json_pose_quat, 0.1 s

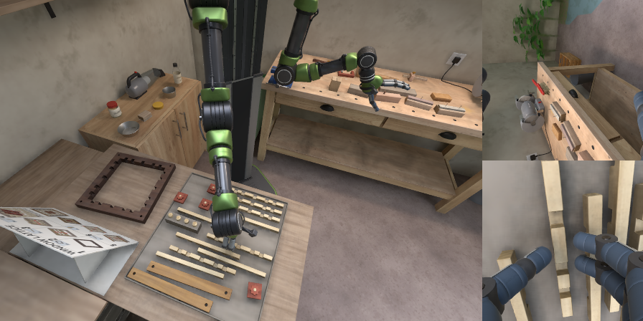R 547 -383 48, 8 -10 -99, 64 -75 13, 19, tips 0 -19 145, 12 18 146, -12 18 146. L 402 521 317, 66 62 -42, -30 -28 -91, 126, tips 0 75 145, 12 -74 147, -12 -74 147. Base. Camera 835 -545 882, -56 35 -75, 49 87 4
{"right": {"position": [0.547, -0.383, 0.048], "rotation": [0.059, 0.936, 0.346, 0.022], "gripper": 0.019, "thumb": [0.000, -0.019, 0.145], "index": [0.012, 0.018, 0.146], "middle": [-0.012, 0.018, 0.146]}, "left": {"position": [0.402, 0.521, 0.317], "rotation": [0.496, -0.772, 0.335, -0.214], "gripper": 0.126, "thumb": [0.000, 0.075, 0.145], "index": [0.012, -0.074, 0.147], "middle": [-0.012, -0.074, 0.147]}, "base": [0.000, 0.000, 0.000]}

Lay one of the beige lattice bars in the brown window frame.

{"right": {"position": [0.547, -0.383, 0.036], "index": [0.012, 0.018, 0.147], "middle": [-0.012, 0.018, 0.147]}}
